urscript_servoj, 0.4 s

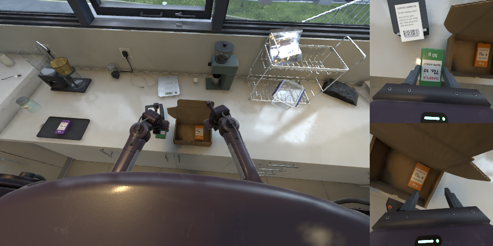R joints 6 3 -16 87 -11 -79 -3, 506 -114 133, 21 3 -98, 51 -86 8, 67. L joints -6 7 -11 101 -14 -78 27, 462 168 143, 26 0 -97, 0 -100 0, 57. Torso joints 945. Base. Camera 121 6 839, 49 4 -87, 8 -100 0
servoj([0.0996, 0.0444, -0.2876, 1.5162, -0.1951, -1.3847, -0.0567]) # right
rq_move(99) # right
servoj([-0.1039, 0.1305, -0.1978, 1.7574, -0.2360, -1.3667, 0.4655]) # left
rq_move(122) # left
set_torso([0.945])
set_base([0.000, 0.000, 0.0000])

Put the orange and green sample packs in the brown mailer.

servoj([0.1435, -0.0519, 0.0772, 1.5322, -0.5972, -1.5513, -0.5002]) # right
servoj([0.0025, 0.1230, -0.3856, 1.6353, -0.1437, -1.2822, 0.5259]) # left
rq_move(132) # left
set_base([0.000, 0.000, 0.0001])
